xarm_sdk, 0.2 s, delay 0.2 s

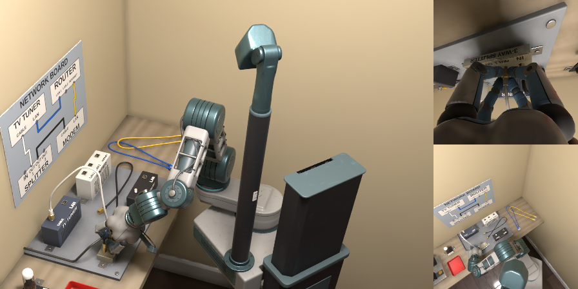R 185 453 63, 54 22 -81, 27 87 42, 13, tips 0 -17 156, 17 0 157, 0 15 156, -15 0 157. Base. Camera -910 912 1312, 64 -47 -61, -55 -83 7
arm.set_servo_cartesian([185.0, 452.8, 62.8, 152.7, 24.4, 150.6])
arm.set_gripper_position(71)
arm.move_thumb(0.0, -17.4, 156.4)
arm.move_index(16.6, 0.0, 157.3)
arm.move_middle(0.0, 15.0, 156.1)
arm.move_ring(-15.0, 0.0, 156.6)
base.move(0.0, 0.0, 0.0)

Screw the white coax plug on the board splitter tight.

arm.set_servo_cartesian([185.3, 451.7, 66.6, 153.0, 24.6, 174.2])
arm.set_gripper_position(111)
arm.move_thumb(0.0, -20.4, 156.5)
arm.move_index(20.1, 0.0, 157.3)
arm.move_middle(0.0, 18.5, 156.1)
arm.move_ring(-18.6, 0.0, 156.6)
base.move(-0.1, 0.0, 0.0)
